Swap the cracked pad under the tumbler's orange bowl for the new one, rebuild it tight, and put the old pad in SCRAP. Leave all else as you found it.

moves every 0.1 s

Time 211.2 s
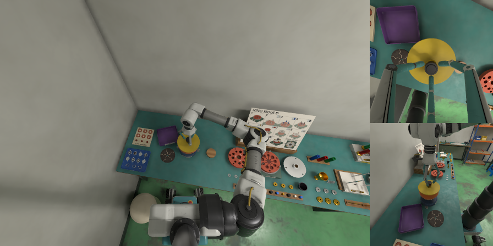C561 R505756362501600499595499467045t500471700i525515699m475514700e588680331

R499499499500428501500
R499498499500428500500
R499499498500428500500
R499499499500427500500
R499499499500427500500
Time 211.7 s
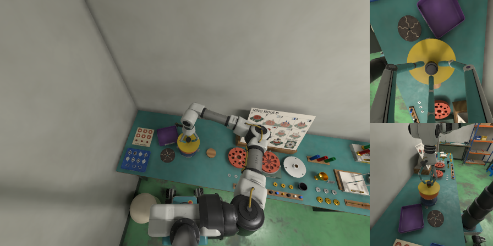C561 R505756362500600500577500564045t500471700i525515699m475514700e588676332

R499499499500427500500
R499499499500428500500
R499499499500428500500t500503500i498499500m503498500
R499499499500428500500t500505500i496497500m505497500
R499499499500431500500t500505500
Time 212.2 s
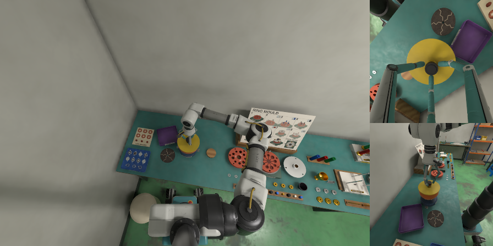C561 R505756362500600500485500599042t500473700i524514699m476513700e588672333

R499499499500451500500t500505500i496497500m505497500
R499499499500478500500t500501500i496498500m501500500
R499499499500514500500t500503499i496498499m506498498
R499499499500543500500t500508497i490494496m513494495
R499499499500562500500t500511497i488493496m514493495
